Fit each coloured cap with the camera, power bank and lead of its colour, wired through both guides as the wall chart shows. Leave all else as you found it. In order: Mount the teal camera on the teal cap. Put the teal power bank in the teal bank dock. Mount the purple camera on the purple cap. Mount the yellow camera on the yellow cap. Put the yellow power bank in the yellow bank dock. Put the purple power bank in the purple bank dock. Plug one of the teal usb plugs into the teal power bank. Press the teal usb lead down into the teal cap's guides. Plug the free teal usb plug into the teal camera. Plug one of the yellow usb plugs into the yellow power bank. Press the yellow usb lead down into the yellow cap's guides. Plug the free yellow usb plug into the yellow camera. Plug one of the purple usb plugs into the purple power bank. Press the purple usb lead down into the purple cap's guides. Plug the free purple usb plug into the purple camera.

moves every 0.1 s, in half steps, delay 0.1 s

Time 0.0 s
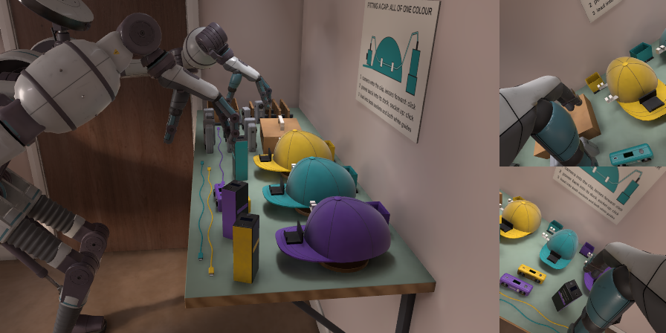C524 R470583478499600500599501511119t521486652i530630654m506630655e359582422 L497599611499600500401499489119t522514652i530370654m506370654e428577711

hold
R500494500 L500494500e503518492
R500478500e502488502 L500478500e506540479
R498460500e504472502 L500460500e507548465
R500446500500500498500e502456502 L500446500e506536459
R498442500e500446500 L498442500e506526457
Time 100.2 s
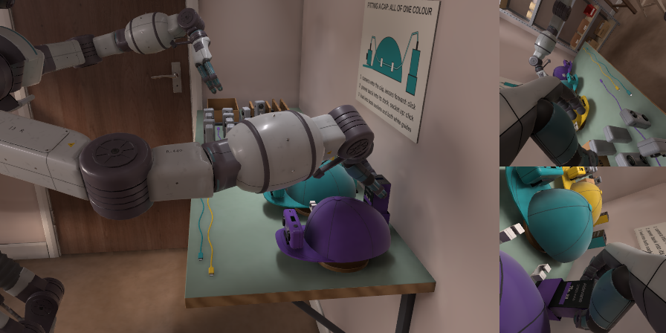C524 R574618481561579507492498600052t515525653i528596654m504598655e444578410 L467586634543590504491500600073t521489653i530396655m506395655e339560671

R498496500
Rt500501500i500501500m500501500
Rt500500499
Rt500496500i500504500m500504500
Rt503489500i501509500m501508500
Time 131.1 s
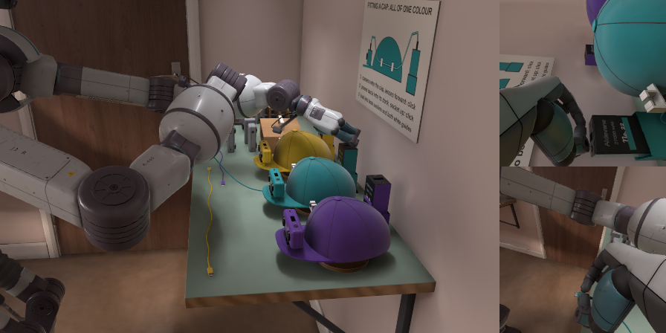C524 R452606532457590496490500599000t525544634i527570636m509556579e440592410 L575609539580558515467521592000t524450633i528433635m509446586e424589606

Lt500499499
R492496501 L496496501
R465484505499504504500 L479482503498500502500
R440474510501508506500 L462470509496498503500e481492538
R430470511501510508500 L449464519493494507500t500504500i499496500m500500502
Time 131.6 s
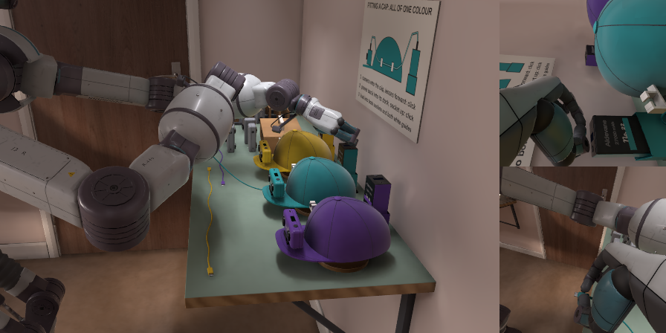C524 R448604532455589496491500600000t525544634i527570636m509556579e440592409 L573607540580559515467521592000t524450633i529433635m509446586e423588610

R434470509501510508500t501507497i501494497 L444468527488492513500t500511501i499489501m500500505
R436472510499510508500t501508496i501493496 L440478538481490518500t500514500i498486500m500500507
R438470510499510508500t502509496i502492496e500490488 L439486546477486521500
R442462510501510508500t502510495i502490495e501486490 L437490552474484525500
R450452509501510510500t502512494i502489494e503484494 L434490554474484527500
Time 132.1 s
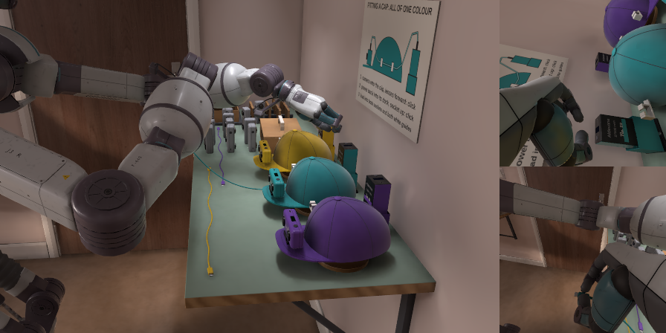C524 R432597535450587500500500600000t525544633i527570636m509556579e439590406 L558601548570570513455529585010t524464633i527420635m509446593e414589623

R459446507501510510500e504484499 L432488554472484527500
R467440508501510510500e506478501 L432490553472484527500t500499500i499501500
R475432507502510512500t501510495i502491495e508474501 L434492556472482527500
R483422506502512512500t501506497i501494497 L436490558472482527500i500501500
R491416505502512514500i501495497 L434492556472484527500
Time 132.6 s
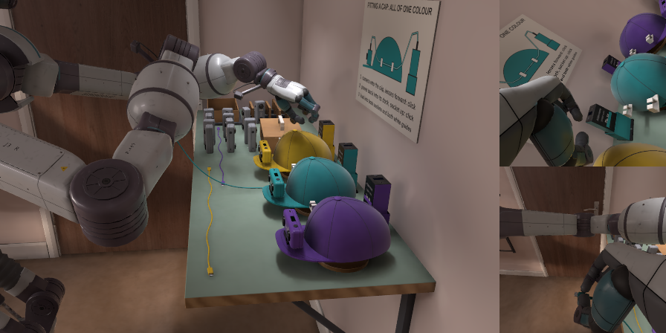C524 R423581537443582506509499600000t525544634i527570636m509556579e441585406 L540599562552586504437535569011t524464633i526420635m509446593e402589636

R499408504502510514500 L434490556472484527500
R506408503502510514500 L432492555474484527500
R510410501500510512500 L434492558474484527500e448484545
R514414498500508512500 L434492556472484527500
R519416496502506512500e508460503 L434492558472482527500
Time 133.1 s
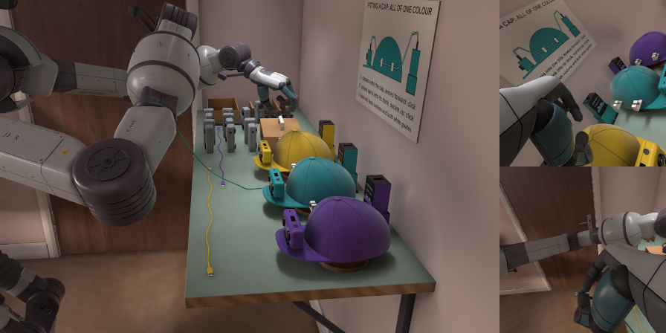C524 R423558538435575513519500598000t525544634i527570636m509556579e444575408 L523597575532594489421533551010t524463633i526420635m509446593e389586648

R525420493502506512500 L434494558472484527500
R529422492502506512500 L434492558472484527500
R536426489502504512500 L434494556472484529500
R540428489502502512500 L434494558474484527500
R542430487503502510500 L434494558474484527500
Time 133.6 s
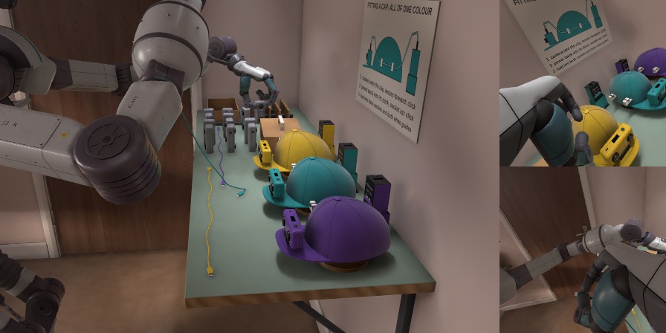C524 R430538536428568517523500597000t525544634i527570636m509556579e445567410 L505595588514594470408523531010t524463633i526420635m509446593e373583657

R542434487503502510500 L434494558472484527500
R546440486503502510500e505470509 L432494557472484527500
R549446484501500508500 L434496556474484525500e429472531
R552452485501500506500 L443496549477486523500
R552462485501500504500i501494497 L455494538481488518500
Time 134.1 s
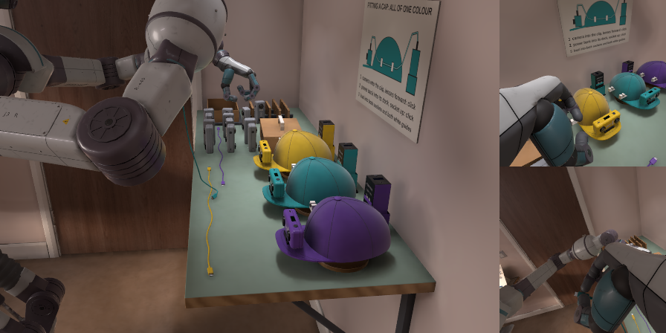C524 R441523533423561519525500597000t525544634i527570636m509556579e447560413 L488593602500587451401508514010t524463633i526420635m509446593e356578665

R556470485501502504500i501495497 L466498528486492514500
R561476484 L477500519491496509500
R563480482500500502500 L491500509495498505500
R563480484500500502500 L498500502
R561482484500500502500i501494497
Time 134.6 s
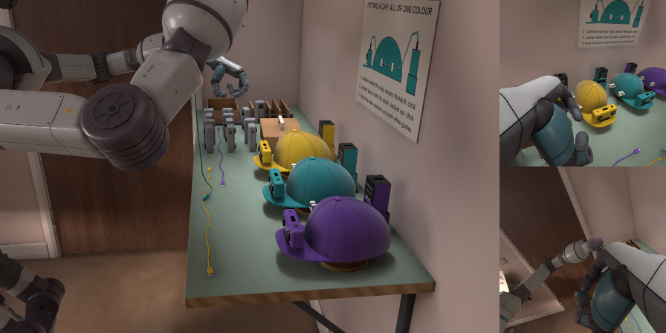C524 R456516529422559521525500597000t525544633i527570636m509556579e448556417 L482592607495582443400500508010t524463633i526420635m509446593e351576667

R559482484i501495497e504474517
R552486485i501494497e504476517
R544486488500500500500e502480514
R536488491t501507496i501493496e502484514
R531490492500500502500t501506497i501495497e501484510
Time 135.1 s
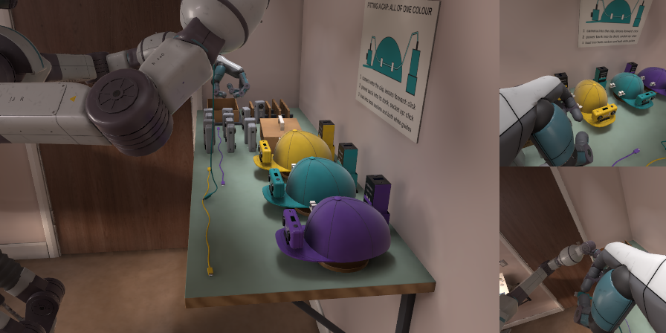C524 R469512525421558521525500597000t525544634i527570636m509556579e449551421 L482592607495582443400500508010t524463633i526420635m509446593e351576667

R523494495
R517496496
hold
hold
hold
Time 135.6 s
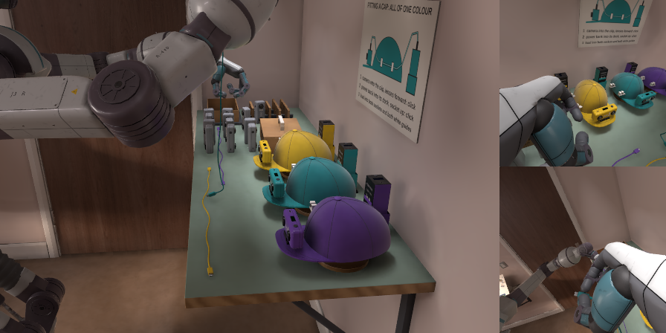C524 R474510524420557521525500597000t525544633i527570636m509556579e449549423 L482592607495582443400500508010t524463633i526420635m509446593e351576667

hold
hold
hold
hold
hold
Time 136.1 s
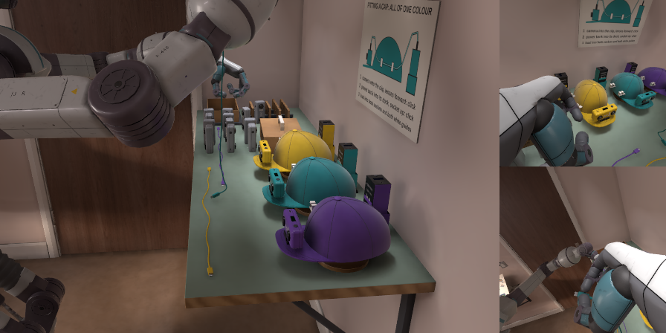C524 R474510524421557521525500597000t525544633i527570636m509556579e449549423 L482592607495582443400500508010t524463633i526420635m509446593e351576667

hold
hold
hold
hold
hold
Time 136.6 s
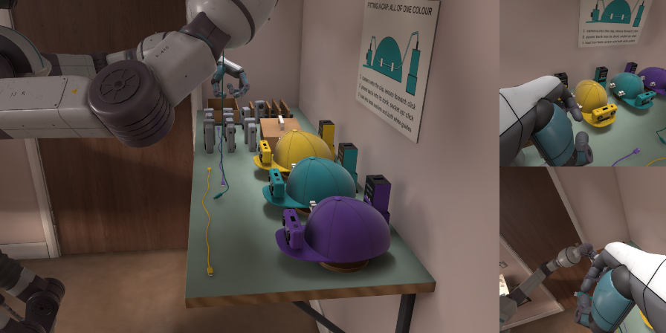C524 R474510524421557521525500597000t525544633i527570636m509556579e449549423 L482592607495582443400500508010t524463633i526420635m509446593e351576667

hold
hold
hold
hold
hold
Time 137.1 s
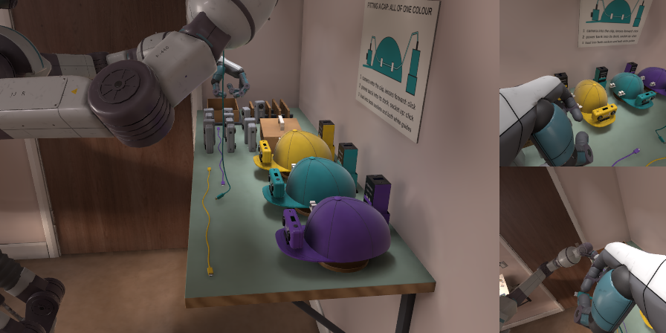C524 R474510524421557521525500597000t525544633i527570636m509556579e449549423 L482592607495582443400500508010t524463633i526420635m509446593e351576667

hold
hold
hold
hold
hold
